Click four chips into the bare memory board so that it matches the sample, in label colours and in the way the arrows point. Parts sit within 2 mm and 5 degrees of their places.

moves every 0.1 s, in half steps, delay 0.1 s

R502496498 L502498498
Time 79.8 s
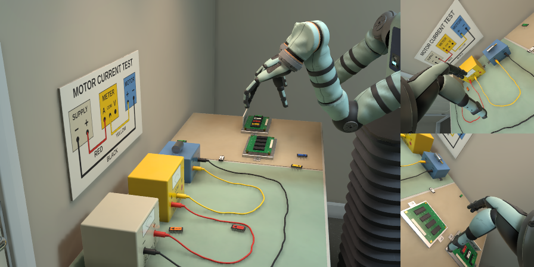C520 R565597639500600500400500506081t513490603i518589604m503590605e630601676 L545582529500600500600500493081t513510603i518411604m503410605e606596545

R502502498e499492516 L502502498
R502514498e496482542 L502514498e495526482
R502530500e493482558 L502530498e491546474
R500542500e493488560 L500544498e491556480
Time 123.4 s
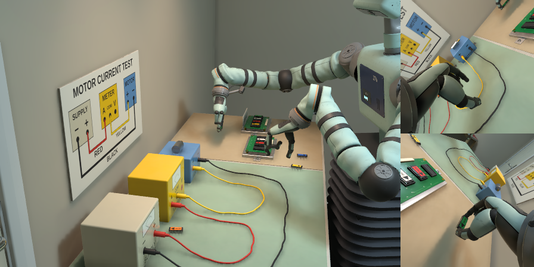C520 R520640641499600500476500403020t512517604i512561606m505538553e589607691 L558626547500600500597500474030t513490605i513431605m505463563e606613478

R531498499500464500500
R529498498500464500500
R528496500500462498500
R530496501500464498500
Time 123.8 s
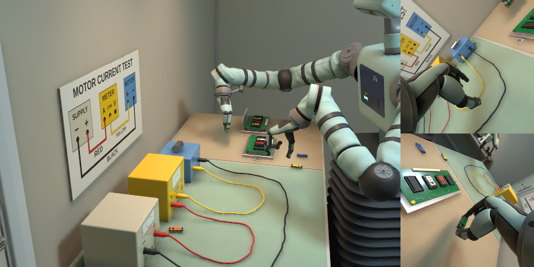C520 R526640641499600500504500400020t512517604i512561606m505538553e589606691 L558626547500600500597500474030t513490605i513431605m505463563e606613478

R531496499500464500500
R531496499500464500500t502508499
R531496499500464498500
R531498499500462498500
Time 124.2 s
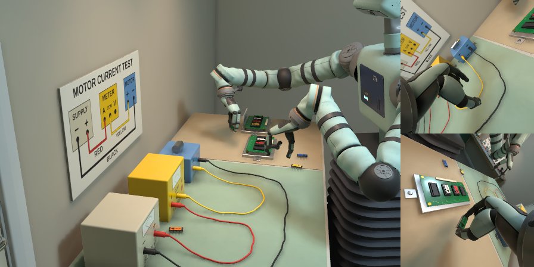C520 R533639641499600500535500406020t512517604i512561606m505538553e588605691 L558626547500600500597500474030t513490605i513431605m505463563e606613478

R529498498500462500500
R529496498500464500500
R531496499500464498500
R530498501500464498500
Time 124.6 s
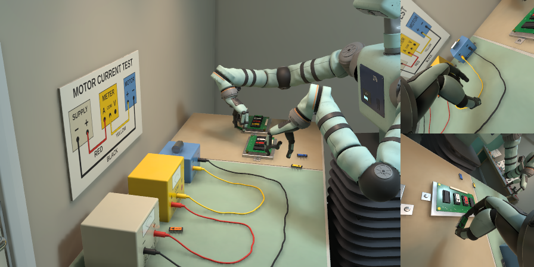C520 R539639640499600500558500418020t513517604i512561606m505538553e587604690 L558626547500600500597500474030t513490605i513431605m505463563e606613478

R530498501500464500500
R533498499500464500500
R533498499500464500500t500508499i502491498
R533500499500464500500
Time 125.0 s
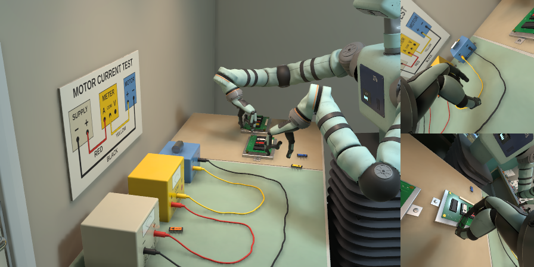C520 R546640640500600500580500440020t513517604i512561606m505538553e586602690 L558626547500600500597500474030t513490605i513431605m505463563e606613478

R535502499500464498500
R541506498500464498500e495486503
R543510498500464500500e499484508
R540512500500472500500e501490508
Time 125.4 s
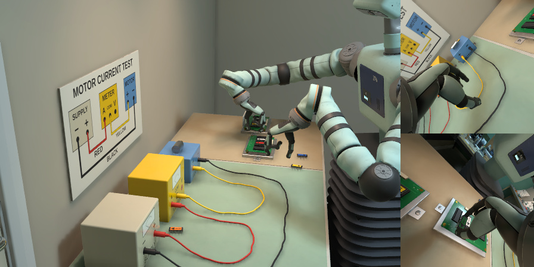C520 R553641640500600500592500462020t513516604i513560605m505538553e586600691 L558626547500600500597500474030t513490605i513431605m505463563e606613478

R535512499500482500500e505500507
R524508500
R512504500500496498500
R506500499
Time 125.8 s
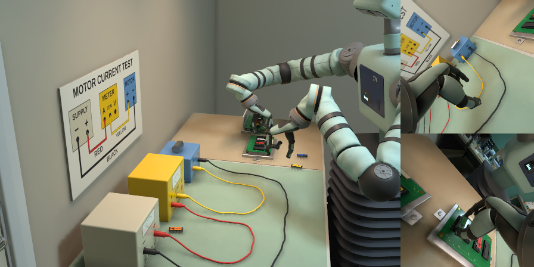C520 R560644640500600500597500477020t513516604i513560605m505538553e587599693 L558626547500600500597500474030t513490605i513431605m505463563e606613478

hold
R502496500
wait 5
R502502500500502500500
R502506500500504500500
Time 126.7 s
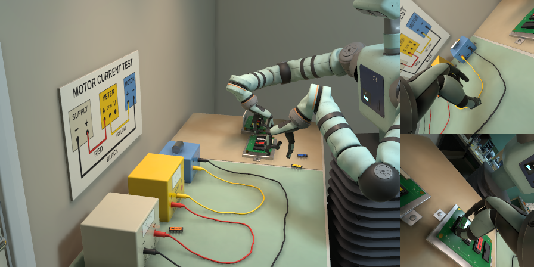C520 R560644640500600500597500477020t513516604i513560605m505538553e587599693 L558626547500600500597500474030t513490605i513431605m505463563e606613478

R502506500
R502504500
R500502498
R501500494
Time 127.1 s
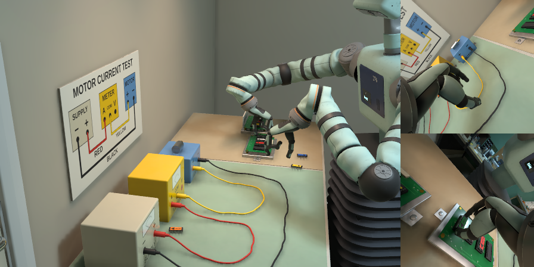C520 R560646640500600500597500476020t513516604i513560605m505538553e588600693 L558626547500600500597500474030t513490605i513431605m505463563e606613478

R501500496
hold
R502500500
R504500501
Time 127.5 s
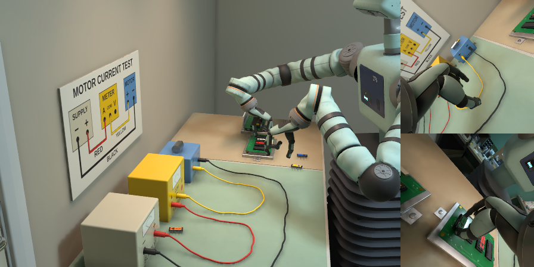C520 R560647639500600500597500476020t513516605i513560605m505538553e588601693 L558626547500600500597500474030t513490605i513431605m505463563e606613478

R502500500
hold
hold
hold
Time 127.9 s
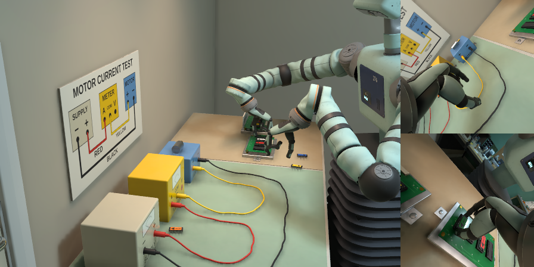C520 R560647639500600500597500476020t513516605i513560605m505538553e588601693 L559626547500600500597500474030t513490605i513431605m505463563e606613478

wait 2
Rt501504499i500496499
Rt499500500i500499500
Rt500499500i500501500
Rt500498500i500502500
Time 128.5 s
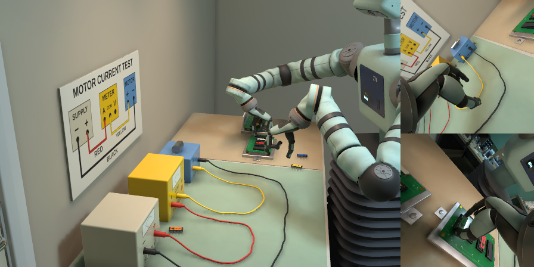C520 R560647639500600500597500476021t513515604i513561605m505538553e588601693 L559626547500600500597500474030t513490605i513431605m505463563e606613478

Rt500498500i500502500
Rt500498500i500503500
Rt500498500
hold
R504492503m500499503
R504484503t500501500i500501500m500499506
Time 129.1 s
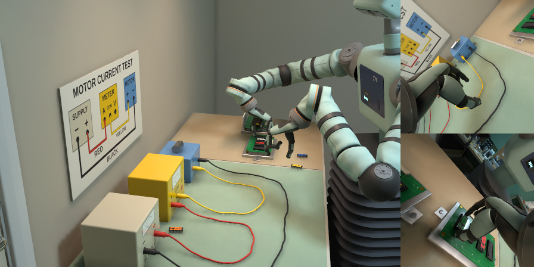C520 R560647639500600500597500476026t513512604i513564605m505538553e588601693 L558626547500600500597500474030t513490605i513431605m505463563e606613478

R502480502t500501500m500499506
R502482502m500500505
R502486500t500506500i499495500m500500504
R502490498t500511500i499489500
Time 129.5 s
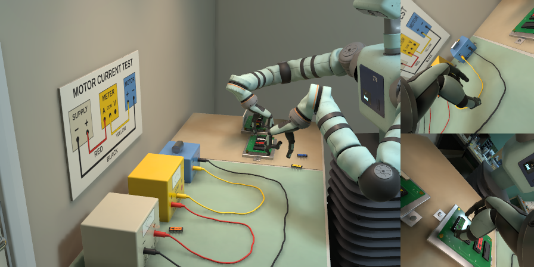C520 R560644640500600500597500476025t513513604i513565605m505537560e588599694 L558626547500600500597500474030t513490605i513431605m505463563e606613478

Rt500503500i500498500
R502498500t500507499i501494499m500500499
R502500500t500503500i500496500m500500501
R502500500t500504500i500496500
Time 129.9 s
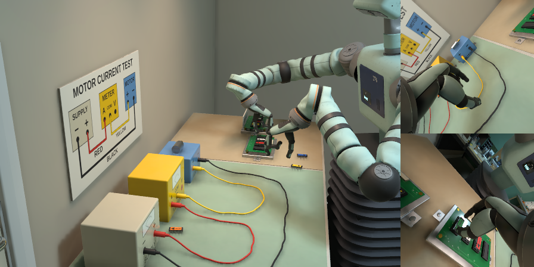C520 R560643640500600500597500476013t513521604i513558605m505537561e587598694 L558626547500600500597500474030t513490605i513431605m505463563e606613478

R502500500t500503500i500497500
R502502500t500503499i500497499m500500499
R502504500t500501500i500499500m499500500
R502504500t500501500i500498500
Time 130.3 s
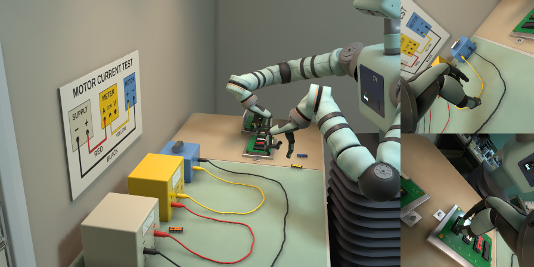C520 R560644640500600500597500476007t513525604i513553605m506536562e587599694 L558626547500600500597500474030t513490605i513431605m505463563e606613478

R502504500t501505499i501495499m500500498
R502508500t500507498i501493498
R500510500m500500497
R500512500m500500497
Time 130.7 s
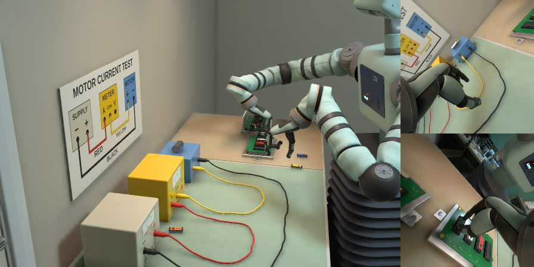C520 R560645640500600500597500476005t513527604i513551604m505536561e588600693 L559626547500600500597500474030t513490605i513431605m505463563e606613478

R502512500
Rm500500497
hold
hold
R502498498t500502500i500500501m500500499
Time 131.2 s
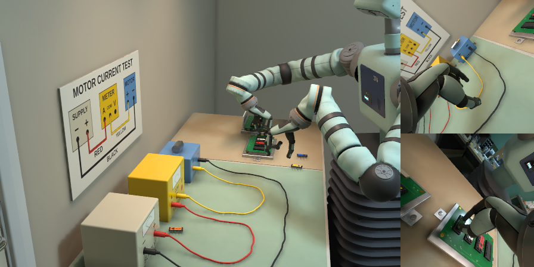C520 R560645640500600500597500476002t514528603i514549603m505537557e588600693 L559626547500600500597500474030t513490605i513431605m505463563e606613478

R505486493500500500500t499494501i499508501m500500502
R515472466500504500500t499485502i499517502m500499503
R530466436500508500500t499482501i499518501m500500506
R537474415500508500500
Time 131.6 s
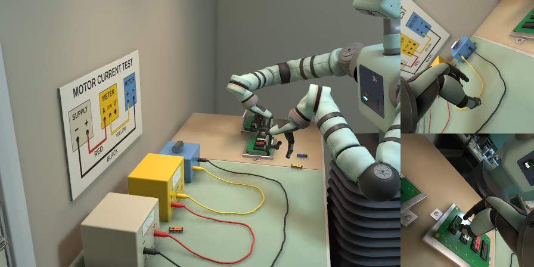C520 R561644638500600500597500475006t513526603i513552604m505536557e586599692 L558626547500600500597500474030t513490605i513431605m505463563e606613478

R541486403498506500500e477526450
R542494399498506500500e477532442
R541498401498506500500e477530436
R541498403498506500500e480528432
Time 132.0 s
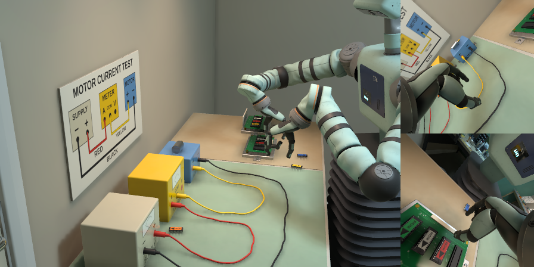C520 R570640616500600501595501470029t512511604i513568605m505536562e581602683 L559626547500600500597500474030t513490605i513431605m505463563e606613478

R540500407498506500500
R537510415498506500500
R531516428498506500500
R522518447
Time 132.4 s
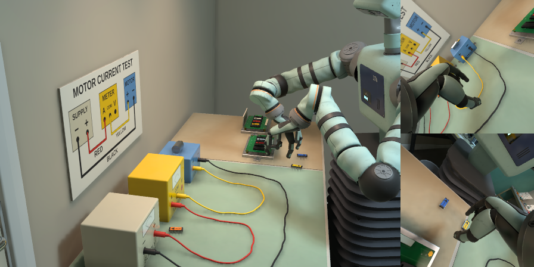C520 R578641596500600501594500466029t512510604i513568605m505536562e578608668 L559626547500600500597500474030t513490605i513431605m505463563e606613478

R516518464500504502500
R511512481
R507504493
R504500499498500500500
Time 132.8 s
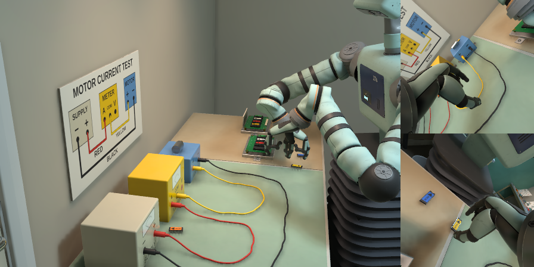C520 R581645587500600501593501463029t512510604i513568605m505536562e578612661 L558626547500600500597500474030t513490605i513431605m505463563e606613478

hold
hold
hold
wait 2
R502502500
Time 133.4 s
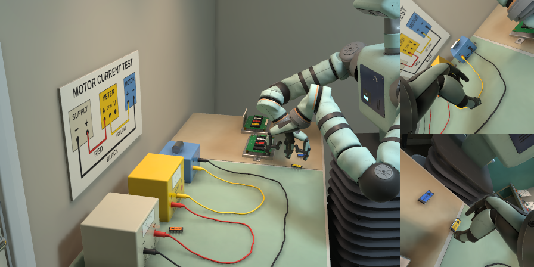C520 R582645586500600500593500463029t512510604i513568605m505536562e578612661 L558626547500600500597500474030t513490605i513431605m505463563e606613478

R504508501500502500500
R506516499
R506522499500504500500
R504522501
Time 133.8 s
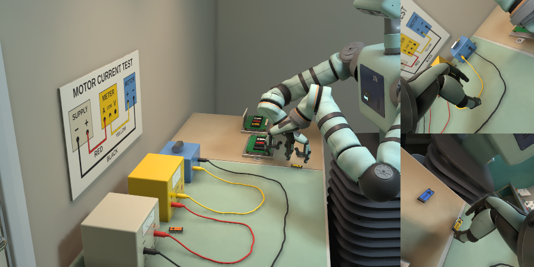C520 R582648586500600500593500462029t512510604i513568605m505536562e579614661 L558626547500600500597500474030t513490605i513432605m505463563e606613478

R504520501t500501500
R504514501t500505500i500495500
R502508500t500502500i500498500
Rt500504500i500496500
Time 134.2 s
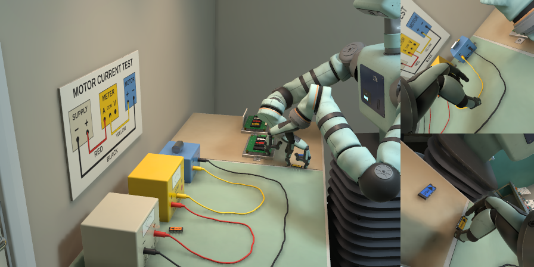C520 R583653586500600500592500461026t512513604i513566605m505536562e581617661 L558626547500600500597500474030t513490605i513431605m505463563e606613478

Rt500499500i500501500
Rt500502500i500498500
R502498502t500504500i500495500
hold
Rt500504500i500495500
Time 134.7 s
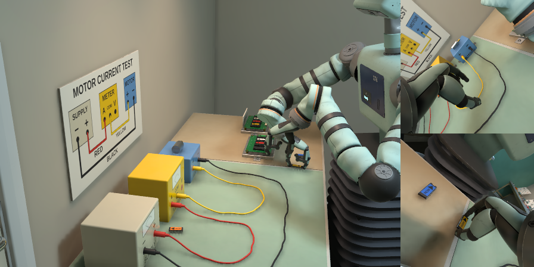C520 R582653586500600500592500461022t513516604i513563605m505536562e581617661 L558626547500600500597500474030t513490605i513431605m505463563e606613478

Rt500501500i500498500
Rt501505500i501494499m500500499
Rt501507499i501491498m500500497
hold
Rt501509499i501491499m500500497
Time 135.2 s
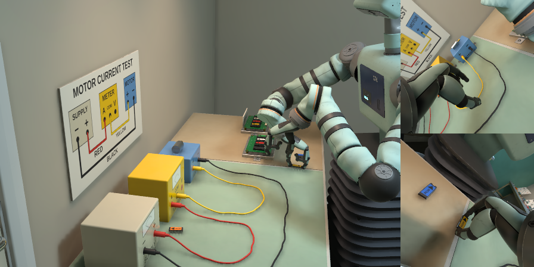C520 R582653586500600500592500461020t513517604i513561605m505536561e581617661 L558626547500600500597500474030t513490605i513431605m505463563e606613478

Ri501492499m500500497
hold
Rm500500497
hold
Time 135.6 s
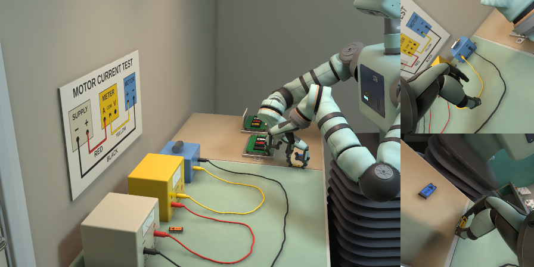C520 R582653586500600500592500461019t513517605i513561605m505537558e581617661 L558626547500600500597500474030t513490605i513431605m505463563e606613478

hold
R502486502m500500498e500502500
R499472504500504500500
R488456514500514500500
R478448525500526500500m500501499
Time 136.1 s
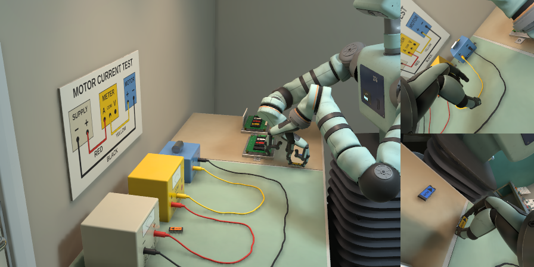C520 R582651586500600500592500460019t513517605i513561605m505537554e580617661 L558626547500600500597500474030t513490605i513431605m505463563e606613478

R478458525498532500500
R483474520498536500500
R487484516500538500500
R490488513500538500500
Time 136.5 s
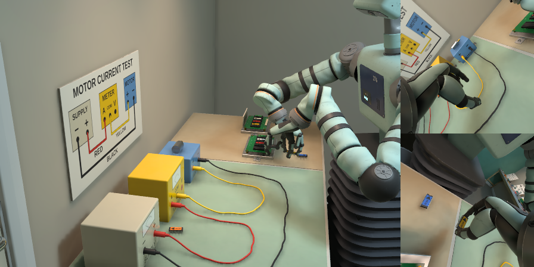C520 R578642590500600500582500443020t513517605i513561605m505537553e580612670 L558626547500600500597500474030t513490605i513431605m505463563e606613478

R490492511500536500500
R490492511500536500500
R490494511500538500500e518510525
R492494511500538500500e519512523
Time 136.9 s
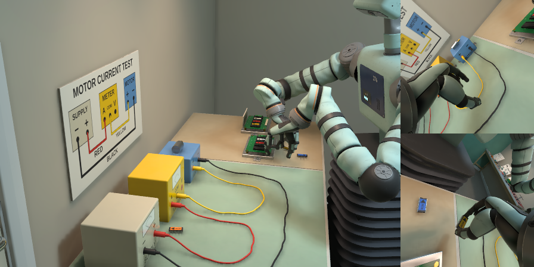C520 R575640593500600500559500419020t513517605i513561605m505538553e583613676 L558626547500600500597500474030t513490605i513431605m505463563e606613478

R494496511500538500500
R493496509500538500500
R493496509500536500500
R493496509500536500500
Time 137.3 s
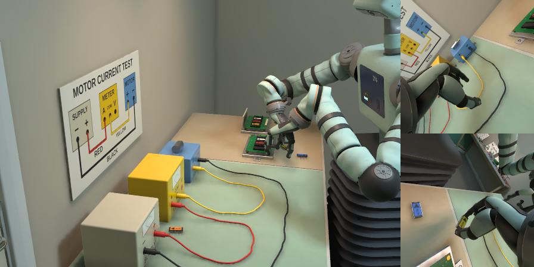C520 R573640596500600500533500405020t513517605i513561605m505538553e587614682 L558626547500600500597500474030t513490605i513431605m505463563e606613478

R493498509500538502500
R495498509500538502500
R495498509500536500500e516510513
R493496509498536500500
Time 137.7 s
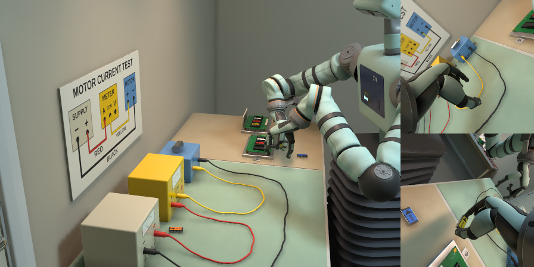C520 R571640598500600500504500400020t513517605i513561605m505538553e591615686 L558626547500600500597500474030t513490605i513431605m505463563e606613478

R493496507500538500500
R495498507500538500500
R495498509500536502500
R493498509500536502500
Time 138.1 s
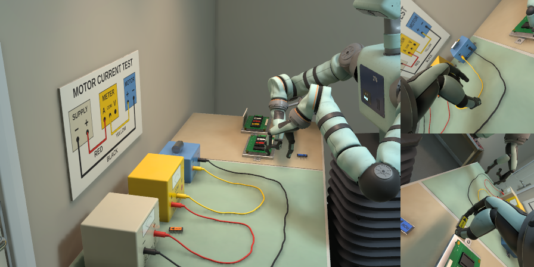C520 R569640599500600500475500403020t513517605i513561605m505538553e594616689 L558626547500600500597500474030t513490605i513431605m505463563e606613478

R493498509500538500500
R493496509500538500500e507510497
R493496507500536500500
R495498507500536500500
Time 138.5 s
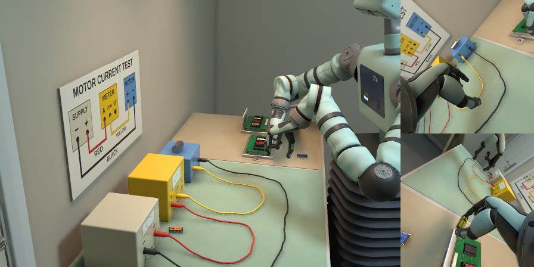C520 R567640601500600500449500414020t513517605i513561605m505538553e595617690 L558626547500600500597500474030t513490605i513431605m505463563e606613478

R495498509500538500500
R493496509500538502500
R493496507502538502500
R495498509502538500500
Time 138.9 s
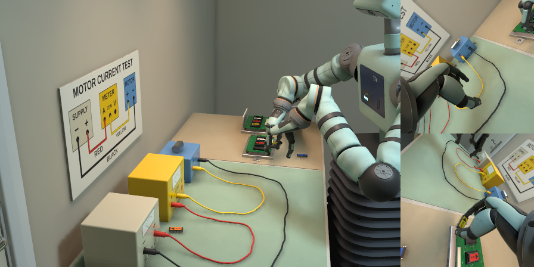C520 R565640603500600499429500430020t513517605i513561605m505538553e595618689 L558626547500600500597500474030t513490605i513431605m505463563e606613478

R495498509500536500500
R493498509500536500500
R493498509500538500500
R493498509500538500500
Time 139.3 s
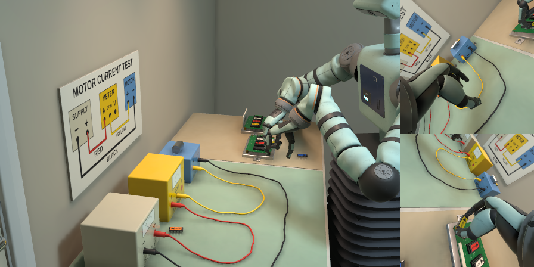C520 R563640605500600500412500453020t513517605i513561605m505538553e594619686 L558626547500600500597500474030t513490605i513431605m505463563e606613478

R493498509500538500500
R491500509500538500500
R490500511502536500500e494512475
R488500512502536502500
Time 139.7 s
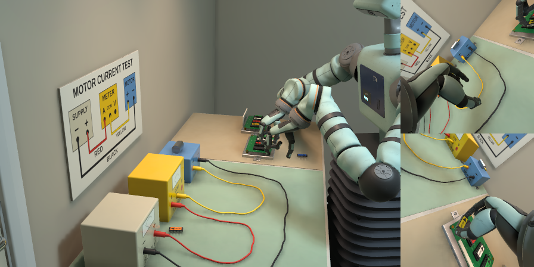C520 R560640607500600499401500484020t513517605i513561605m505538553e592621681 L558626547500600500597500474030t513490605i513431605m505463563e606613478

R485504516500538502500
R485506518500536500500
R483510520500528500500
R481514521502520500500
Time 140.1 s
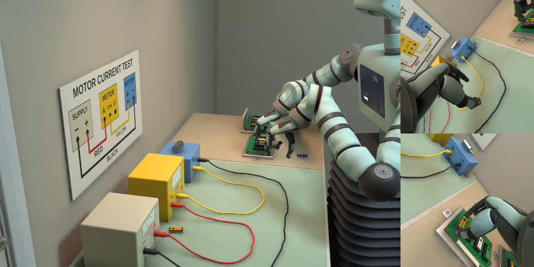C520 R557642610500600500401500512020t513517605i513561605m505538553e591623678 L558626547500600500597500474030t513490605i513431605m505463563e606613478

R485510516502512500500
R495502509500506500500
R499498504
hold
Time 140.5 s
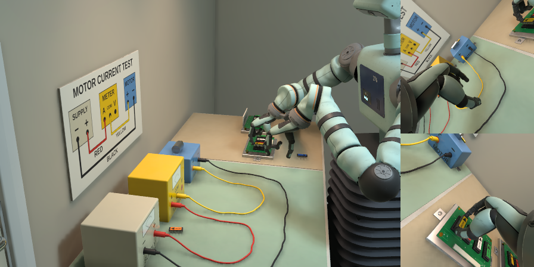C520 R553644614500600500403500523020t513517605i513561605m505538553e592623678 L558626547500600500597500474030t513490605i513431605m505463563e606613478

hold
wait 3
R504502501
R504506503
R504506503
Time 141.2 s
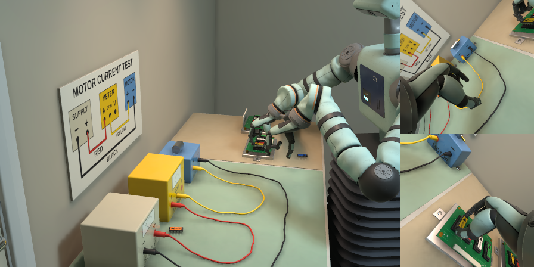C520 R553645614500600500403500523020t513517605i513561605m505538553e592623678 L558626547500600500597500474030t513490605i513431605m505463563e606613478

R504504501
R502502498
R501500496
R501500496
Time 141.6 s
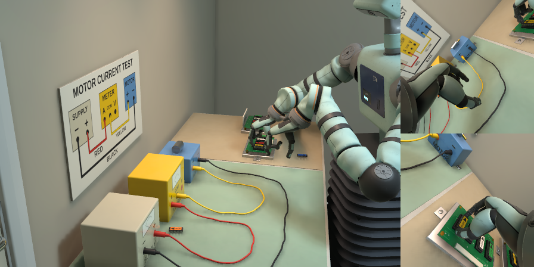C520 R554646614500600500403500523020t513517605i513561605m505538553e593624678 L559626547500600500597500474030t513490605i513431605m505463563e606613478

hold
R502500500
R504500503
hold
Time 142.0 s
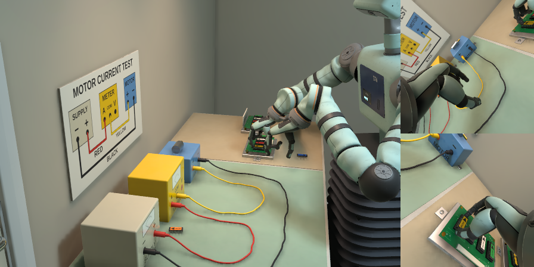C520 R553647613500600500403500523020t513517605i513561605m505538553e593624678 L558626547500600500597500474030t513490605i513431605m505463563e606613478

hold
hold
hold
hold
Rt500504499i500496499
